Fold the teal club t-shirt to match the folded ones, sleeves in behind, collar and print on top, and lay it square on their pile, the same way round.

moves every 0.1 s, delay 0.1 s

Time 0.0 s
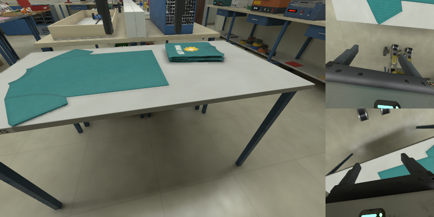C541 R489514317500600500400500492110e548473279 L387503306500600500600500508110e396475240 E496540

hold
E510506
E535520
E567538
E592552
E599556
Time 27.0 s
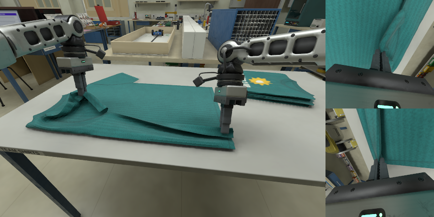C536 R541572319495588452511548587003e582508287 L423565359497597477489476403003e414517301 E506536

R501504503498500501500 L501516509499500500500
R500504502498500501500 L500515508
R500505502498500500500 L501514507
R500504502 L501512505
L500507503
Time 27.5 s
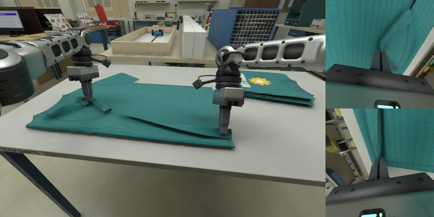C536 R542575321494586449510552585003e580511289 L424574364497597475489475404003e426525306 E506536

hold
hold
hold
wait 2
R500500500499500500500
hold
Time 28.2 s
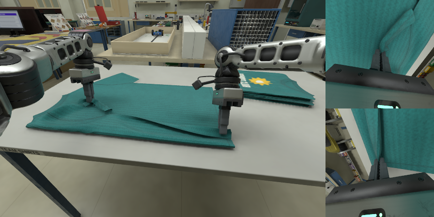C536 R542575321495586449510552585003e580511289 L424575365497597475489475404003e427526306 E506536

hold
hold
R500499501503500500540 L500500501502500500540
R500498502506500500540 L500499503503500500540
R500497503507500500522 L500498503504500499538
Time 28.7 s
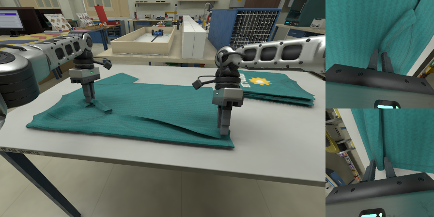C536 R542575321495587451510550586039e580511289 L424575365497597477489477403027e425525306 E506536

R501498505508500499500 L502498505505500499500
R501498506510500499500 L501498506505500499500
R501498507511499499500 L501498507506500499500
R501499508511500499500 L501499507506500499500
R501499509510500499500 L501500508506499499500e494495498
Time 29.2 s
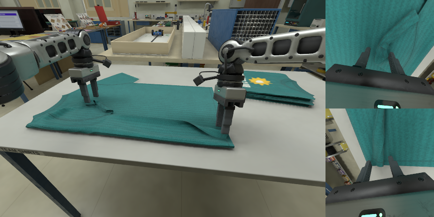C536 R542574325496595469511532594046e585506285 L424574368499599487489487401050e418523303 E506536

R501500510510500499500 L501500510506500499500
R501501511509500499500e501492496 L501500510506500500500
R501501511508500499500 L501500510505500500500
R501501510508500499500 L501500509504500499500
R502502509507500499500 L501501508504500499500
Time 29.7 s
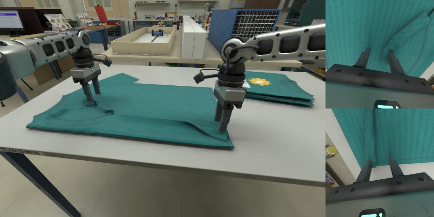C536 R542574330498599483511517598046e585503283 L425574373500600496489496401050e418522303 E506536

R501501508505500499500 L501500507503500500500
R500501505503500500500 L500500504502500500500
hold
hold
hold
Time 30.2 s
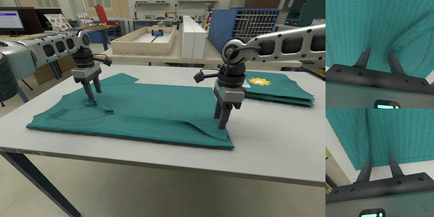C536 R543575333499599490511510599046e586503283 L425575375500600500489500401050e418522303 E506536

R499497499501500500500 L501498499500497500500
R498494499502500500500 L501495497500495500500
R498493499503500499500 L501494495500493500500
R497493499503500499500 L501494495500492500500
R496492499503500500500 L501493494500491500500
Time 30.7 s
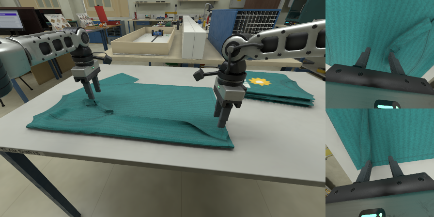C536 R542573332499600493511507599046e586501281 L425573374500600500497500400050e416521302 E506536

R496491499503500500500 L501493493499491500500
R496492498504500499500 L501494492499490500500
R495493498505500499500 L502495492500489500500
R494494497505500500500 L501495490500488500500
R494496497505500500500 L502497489500488500500
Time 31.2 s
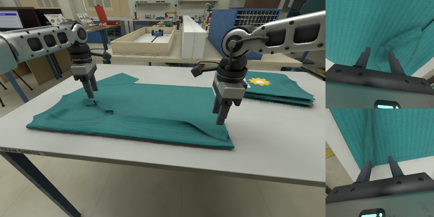C536 R539568331500600501511499599046e587498279 L426569370500600500516500401050e411518300 E506536

R493498496505500499500 L502499488500486500500e487493491
R493499495505500499500 L502500486500483500500
R492500493506500499500 L502500483500482500500
R491501492506500499500 L501501481500482500500
R490501492506500499500 L501501480499481499500
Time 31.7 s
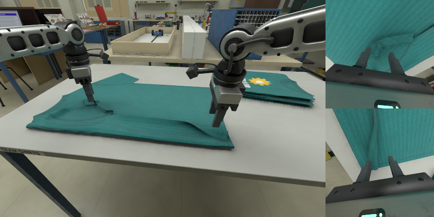C536 R535568328502599511511489599046e587494277 L427569362499600500544501410050e404515295 E506536

R490502492506500500500 L502502480499481499500
R492502492506500500500e496491494 L502502482500482500500
R493501493505500500500 L501502484500482500500e489497490
R494501495505500499500 L500503488500483500500e493496493
R497503497505500499500 L500503492500485500500
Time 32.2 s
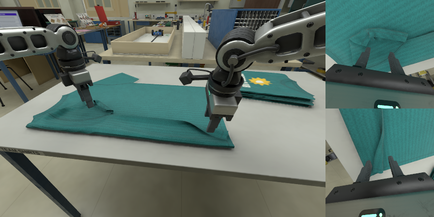C536 R531568325502598522511478597046e585490274 L428570352500600500572500431050e395514288 E506536

R498504498 L500505494499488500500
R499505499502500500500 L500506496499492500500
R499507499 L500508497500495500500
R499508499501500500500 L500508497500495500500
R499508500501500500500 L499509498500495500500
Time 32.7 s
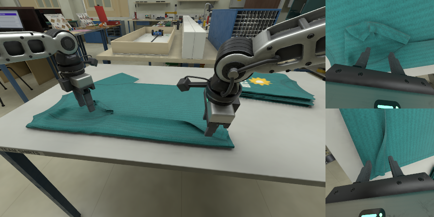C536 R530571324503596527511473596046e584488274 L428573350500600500583500445050e393515287 E506536

R500507500501500500500 L499509499500496500500
R500507500501500500500 L500508499500496500500
R500506500501500500500 L500506500500497500500
R500504500 L500504500
hold
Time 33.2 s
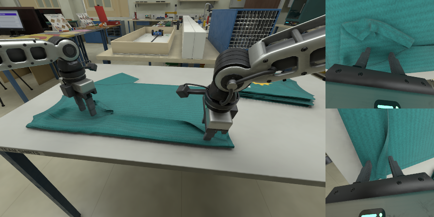C536 R530575324503596529511471595046e583489275 L428577349500600500587500451050e393516286 E506536

hold
hold
R501500503 L501500503
R503500506e504505502 L502501507
R504500507e506508503 L504501509
R505500508501500499500e506509503 L504501509
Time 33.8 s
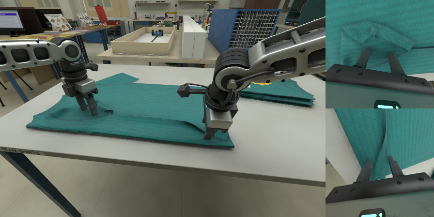C536 R531575325503596529511471595046e584490275 L428577351500600500587500451050e394516287 E506536

R506500509 L505500510
R506500509 L505500512501499499500
R507500510 L506500513
R507500510 L506501513
R508501510 L507500514501500500500
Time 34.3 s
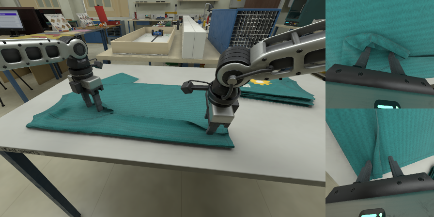C536 R534575330504595529510470595046e586494276 L431577357501600500587500451050e399517292 E506536

R508501510 L507500515
R509500510 L508500516502500500500e515498509
R510500510 L509500516
R510500510 L508499516502500500500
R509501511 L509500516502500500500
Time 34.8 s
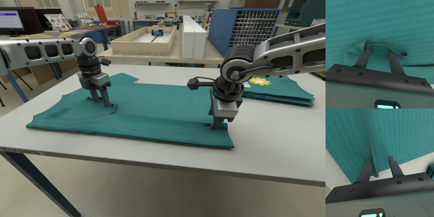C536 R539575336504596529510470595046e588496277 L435578365501600503587501451050e406517297 E506536

R509500511 L508500516
R509499511e505508502 L507500516502500500500
R508498511e507511503 L507498516503500500500
R507497512e505509502 L507496516504500499500
R506494511 L506494515505500499500
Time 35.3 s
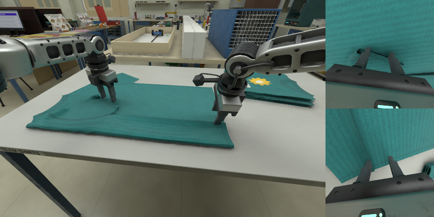C536 R543575342504596529510471595046e591500278 L440577374501600507587502451050e415519302 E506536

R506491510 L504492512505500500500
R504488509499500500500 L502489509505500500500
R503487508498500501500 L501486507505500499500
R502485506498500500500 L500485505504500499500
R502484506498500500500 L500484504504500500500
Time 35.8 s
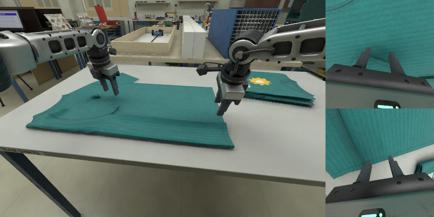C536 R546569347503596527511472596046e591501278 L441571380502599516587505452050e418518302 E506536

R501484505498500500500 L500484503503500500500
R501486504 L500485502503500500500
R500491502499500500500 L500492501
hold
R500500500 L500500500
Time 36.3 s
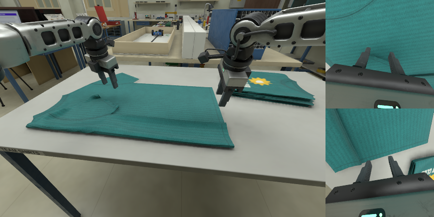C536 R546562349503597525511475596046e589499279 L441565381502598520587508452050e417515301 E506536

hold
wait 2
B503500500
B513500499
B527500499
B541500498
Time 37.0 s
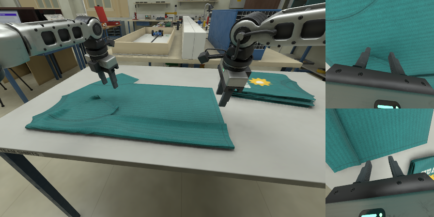C536 R546562349503597525511475596046e589500279 L441564381502598520587508452050e417515302 E506536

B552500498
B558500498
B560500498
B558500498
B552500498
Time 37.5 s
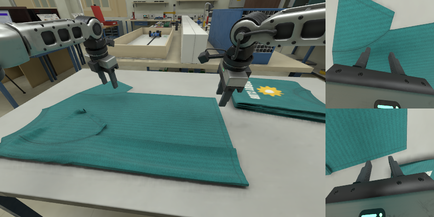C536 R546562349503597525511475596046e589499279 L441565381502598520587508452050e417515301 E506536

B542500498
B530500499
B516500499
hold
hold
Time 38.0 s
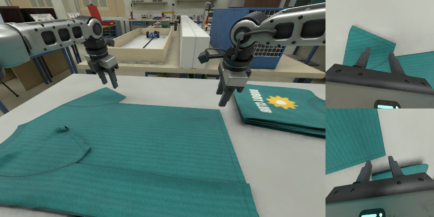C536 R546562349503597524511476596046e589499278 L441565381502598520587508452050e417515301 E506536

hold
hold
hold
hold
R500501500499500500493 L499500501500503502493
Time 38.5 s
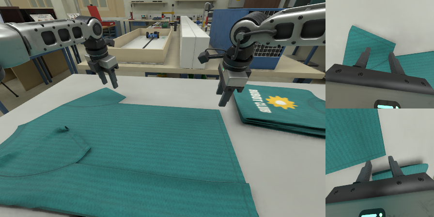C536 R546562349503597525511475596046e589500279 L441565381502598520587508452050e417515301 E506536

L498500502500506503500
R499502501499499500500 L497501502500508504500
R499502501498499501497 L496501503501509505500
R500502501 L496501503501511505500
R500502500498500500500 L496500503501512506500
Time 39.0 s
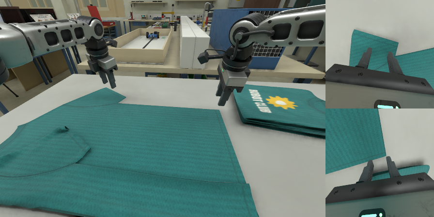C536 R546563349502598522510478597036e588500280 L440565382498598521579514441043e418515302 E506536

R499503500498500500500 L496500504500512506497
R499504501498500501500 L496501504500513507500
R500504501497500501500 L496502504500514507500
R500504500497500500500 L495502504500514507500
R500504501497500500500 L495502505500515508500
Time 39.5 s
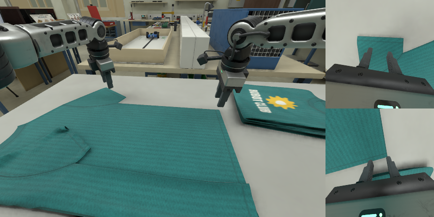C536 R546565349501598518510482598036e587502281 L437565384492597522560523423040e420516303 E506536

R500505501497500500500 L495502505500516509500
R499505501497500500500 L494503505500516509500
R499505500497500500500 L494503505499516509500
R500505501497500500500 L494503505498517509500
R500506501497500501500 L495504505498517509500e506500502
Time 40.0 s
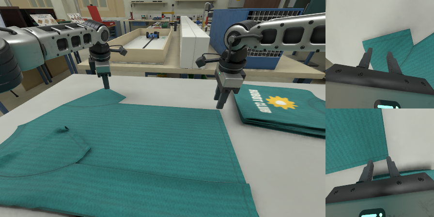C536 R546567350501599512510488599036e585504283 L434567387483595525530529409040e423517304 E506536

R499506501497500501500 L494505506498516509500e507501502
R499506501497500500500 L495504505497516509500e508502502
R499506501497500500500 L494505505496516510500
R500507501497500500500 L494505505496516510500
R500506501498500501500 L494505505496516509500
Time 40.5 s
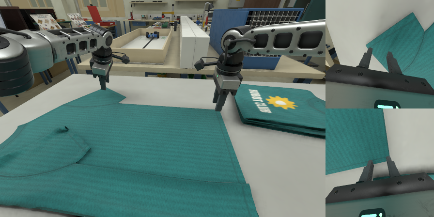C536 R545571350501600506510494599036e583506286 L431569389474593526496526403040e427518305 E506536

R499506500498500501500 L494505506496516509500
R499506501497500500500 L495506506496515509500
R500506501497500500500 L495506505496514508500
R500505500498500500500 L496506503496513507500
R500505500499500500500 L497505502496512506500
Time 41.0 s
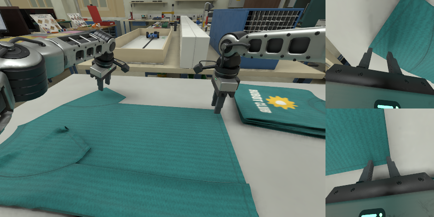C536 R545574350500600501510499599036e581510288 L428573392467590527463514408040e432523307 E506536

R500506500 L499505501496512505500
R500505500 L500505501496511504500
R500504500 L500505500496510504500
R500504501499500500500 L500505500496509503500
R500504500 L500505500497509503500
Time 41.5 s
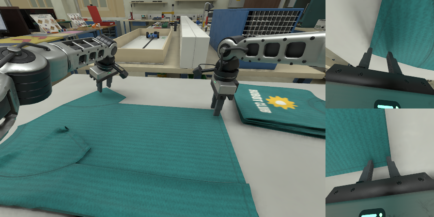C536 R545577350500600501510499599036e581511288 L428575393465590527445504416040e432524307 E506536

R500503500 L500504501497507502500
R500502500 L499501500498504501500
hold
hold
hold
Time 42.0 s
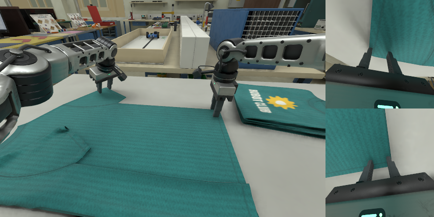C536 R545578351500600500510500599036e581512289 L428576393465590527438500421040e432525307 E506536

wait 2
R500501500 L500502501
R500503500 L499503501
R500504500 L499504501
R500503500 L499504501
R500503500 L499504501
R500503500 L499503501
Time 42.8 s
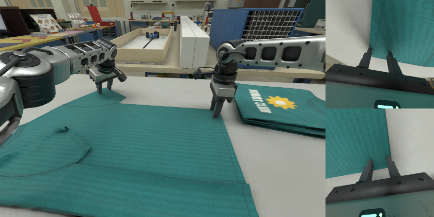C536 R545579351500600500510500599036e581512289 L427578393465590527438500421040e433526307 E506536

R500503500 L498503501
R500503500 L499503501
R500504500 L499504501
hold
hold
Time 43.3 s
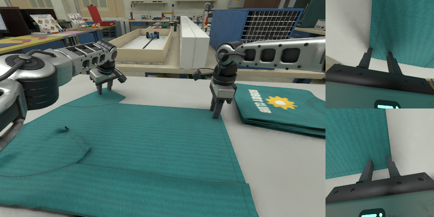C536 R545580351500600500510500599036e581513289 L427579394465590527438500421040e434527308 E506536

hold
hold
hold
L499504501
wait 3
R500503500
hold
hold
R500503500500500500493 L499504500500500501493
R500504500
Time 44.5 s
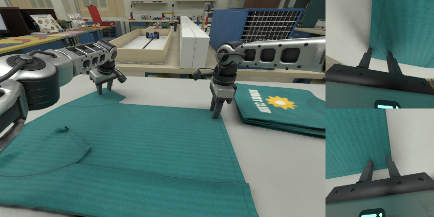C536 R545580351500600500510500599036e581513289 L427579394465590528438500421033e434527308 E506536

L499504500500500500493
R501504500500500500493
L500505501499500500493
R501503501500500500493
L500505500500500500493
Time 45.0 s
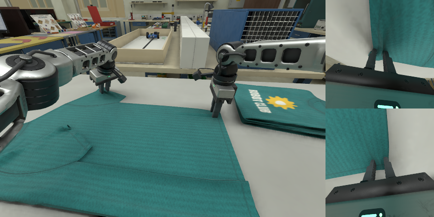C536 R545580351500600500510500599015e581513289 L426579394465589527438500421019e434527308 E506536

R500504500500500500494
L500505500499500500496
R500504500499500500497
L500505500499500499497
R500504501500500500497
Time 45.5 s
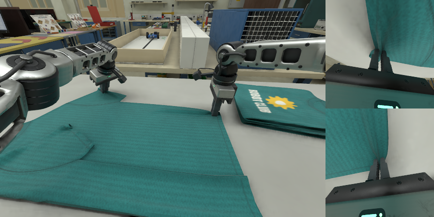C536 R545580351499600500510500599006e581513289 L426579394464589528439500421004e434528308 E506536

L500505500500500500497
hold
hold
L500505501499500500504
R500504500500500499504
